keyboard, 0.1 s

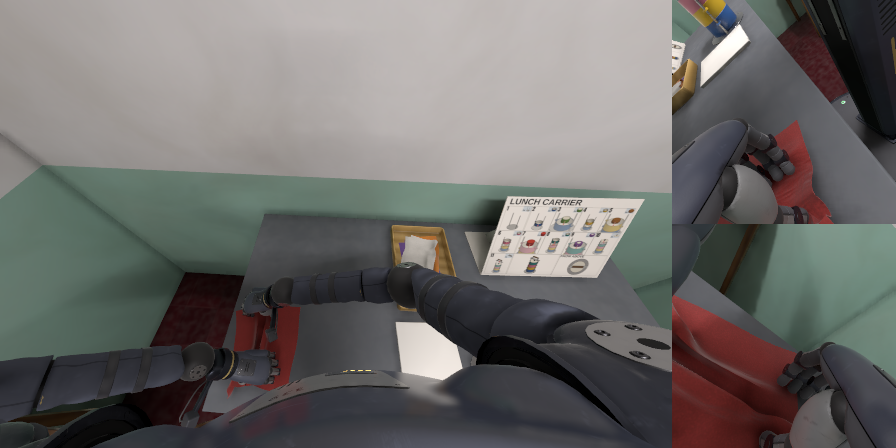R -242 769 190, -3 100 0, -100 -3 7, 50, tips 15 14 124, 21 79 126, 4 79 125, -12 80 122, -27 82 109. L -207 770 21, -2 100 0, -100 -2 7, 34, tips 14 -14 126, 21 -62 125, 4 -64 125, -13 -59 122, -27 -61 109. Base. Head -9 54. Camera 784, 0 81 58, 100 0 0

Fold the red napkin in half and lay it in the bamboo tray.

R> z2 L> d1 x15
